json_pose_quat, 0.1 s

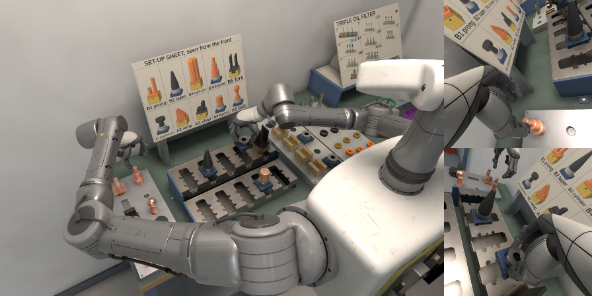R 611 -80 156, 0 -1 -100, 77 64 -1, 31, tips 15 27 134, 27 75 135, 6 74 135, -11 46 60. L 742 292 130, -1 -1 -100, -49 87 0, 49, tips 13 -19 134, 26 -83 135, 7 -84 135, -11 -43 71. Base. Camera -81 415 975, 61 -35 -71, -50 -86 0
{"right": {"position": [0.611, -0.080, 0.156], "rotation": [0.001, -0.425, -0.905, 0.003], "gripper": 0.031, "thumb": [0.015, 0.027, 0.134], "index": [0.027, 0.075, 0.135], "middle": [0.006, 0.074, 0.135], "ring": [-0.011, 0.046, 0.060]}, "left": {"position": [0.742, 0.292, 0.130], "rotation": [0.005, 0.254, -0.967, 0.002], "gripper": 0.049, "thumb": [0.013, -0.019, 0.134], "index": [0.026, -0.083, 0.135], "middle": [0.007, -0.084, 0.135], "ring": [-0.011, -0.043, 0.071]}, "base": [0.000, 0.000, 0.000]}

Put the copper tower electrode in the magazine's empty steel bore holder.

{"right": {"position": [0.611, -0.080, 0.122], "rotation": [-0.002, -0.425, -0.905, 0.000], "gripper": 0.016, "thumb": [0.016, 0.055, 0.125], "index": [0.024, 0.059, 0.131], "middle": [0.006, 0.062, 0.130]}, "left": {"position": [0.751, 0.305, 0.107], "rotation": [0.002, 0.258, -0.966, 0.000], "index": [0.025, -0.083, 0.135]}}
